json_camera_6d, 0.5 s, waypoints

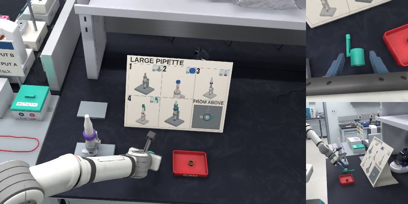R -15 198 1086, 15 6 99, 95 27 -16, 57. Camera 977, 6 -68 -73
{"arm": {"position": [-0.015, 0.198, 1.086], "rotation": [0.279, -0.960, 0.011, 0.948, 0.274, -0.164], "gripper": 0.057}}

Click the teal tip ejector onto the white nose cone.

{"arm": {"position": [-0.017, 0.222, 1.110], "rotation": [0.279, -0.960, 0.012, 0.948, 0.273, -0.164], "gripper": 0.049}}
